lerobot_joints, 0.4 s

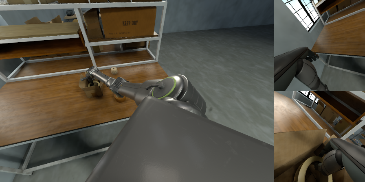R joints 46 27 41 13 -48 16, 871 -506 67, 9 -4 -100, 94 -34 10, 3, tips 18 41 148, 19 71 148, 8 53 75, -12 50 67, -26 49 61. L joints 42 18 103 15 -105 14, 729 265 268, 0 0 -100, -100 0 0, 114, tips 18 13 147, 25 -124 148, 5 -124 149, -15 -125 145, -33 -123 122. Torso joints 814. Camera 99 -71 744, 35 -60 -72, -86 -50 0
{"right_j1.pos": 46.4, "right_j2.pos": 27.4, "right_j3.pos": 40.7, "right_j4.pos": 13.1, "right_j5.pos": -48.2, "right_j6.pos": 15.9, "right_grip.pos": 2, "right_thumb_x.pos": 18.0, "right_thumb_y.pos": 41.3, "right_thumb_z.pos": 147.5, "right_index_x.pos": 18.7, "right_index_y.pos": 70.6, "right_index_z.pos": 148.4, "right_middle_x.pos": 8.0, "right_middle_y.pos": 53.1, "right_middle_z.pos": 74.9, "right_ring_x.pos": -11.8, "right_ring_y.pos": 50.5, "right_ring_z.pos": 67.2, "right_little_x.pos": -26.0, "right_little_y.pos": 49.4, "right_little_z.pos": 60.7, "left_j1.pos": 41.6, "left_j2.pos": 17.7, "left_j3.pos": 102.7, "left_j4.pos": 14.6, "left_j5.pos": -105.4, "left_j6.pos": 14.5, "left_grip.pos": 100, "left_thumb_x.pos": 17.9, "left_thumb_y.pos": 12.6, "left_thumb_z.pos": 147.0, "left_index_x.pos": 25.1, "left_index_y.pos": -124.1, "left_index_z.pos": 148.4, "left_middle_x.pos": 4.8, "left_middle_y.pos": -124.5, "left_middle_z.pos": 149.1, "left_ring_x.pos": -14.9, "left_ring_y.pos": -125.3, "left_ring_z.pos": 144.6, "left_little_x.pos": -33.4, "left_little_y.pos": -122.9, "left_little_z.pos": 122.4, "t1.pos": 813.5}

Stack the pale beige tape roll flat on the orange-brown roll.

{"right_j1.pos": 45.8, "right_j2.pos": 31.6, "right_j3.pos": 57.9, "right_j4.pos": 15.4, "right_j5.pos": -65.0, "right_j6.pos": 17.7, "right_grip.pos": 0, "right_thumb_x.pos": 19.2, "right_thumb_y.pos": 56.6, "right_thumb_z.pos": 142.4, "right_index_x.pos": 20.4, "right_index_y.pos": 57.6, "right_index_z.pos": 144.1, "right_middle_x.pos": 7.9, "right_middle_y.pos": 52.9, "right_middle_z.pos": 74.7, "right_ring_x.pos": -11.9, "right_ring_y.pos": 50.7, "right_ring_z.pos": 67.2, "right_little_x.pos": -25.1, "right_little_y.pos": 48.6, "right_little_z.pos": 61.0, "left_j1.pos": 41.6, "left_j2.pos": 17.7, "left_j3.pos": 102.7, "left_j4.pos": 14.6, "left_j5.pos": -105.4, "left_j6.pos": 14.5, "left_grip.pos": 100, "left_thumb_x.pos": 17.9, "left_thumb_y.pos": 12.6, "left_thumb_z.pos": 147.0, "left_index_x.pos": 25.1, "left_index_y.pos": -124.1, "left_index_z.pos": 148.4, "left_middle_x.pos": 4.8, "left_middle_y.pos": -124.5, "left_middle_z.pos": 149.1, "left_ring_x.pos": -14.9, "left_ring_y.pos": -125.3, "left_ring_z.pos": 144.6, "left_little_x.pos": -33.4, "left_little_y.pos": -122.9, "left_little_z.pos": 122.4, "t1.pos": 813.6}
